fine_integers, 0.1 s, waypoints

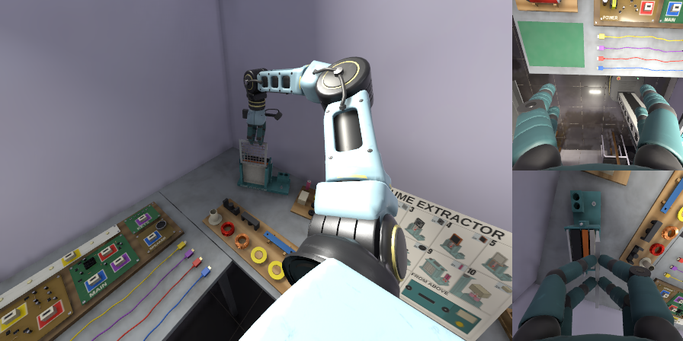R 476 -546 277, 0 0 -100, -41 91 0, 0, tips 19 -8 130, 19 8 131, -19 7 131, -19 -9 131. L 396 387 342, 0 0 -100, 0 -100 0, 112, tips 19 66 131, 19 -66 131, -19 -66 131, -19 66 131. Base. Head -52 40. Camera 106 -67 631, 47 -60 -65, -79 -62 0
47630,-54630,27735,-6543,30708,49,8,1857,-809,13018,1857,819,13055,-1857,742,13095,-1857,-867,13076,39591,38661,34248,31413,14,-33,11170,1859,6608,13105,1857,-6615,13101,-1857,-6615,13101,-1857,6610,13103,0,0,0,-9074,6996

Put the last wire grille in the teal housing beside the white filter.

47570,-54703,26810,-6547,30736,16,0,1857,598,12312,1857,-1384,11817,-1857,-1562,11765,-1857,1525,11683,39555,38674,34182,31413,16,-10,11170,1859,6608,13105,1857,-6615,13101,-1857,-6615,13101,-1857,6610,13103,9,-4,11,-9059,6999
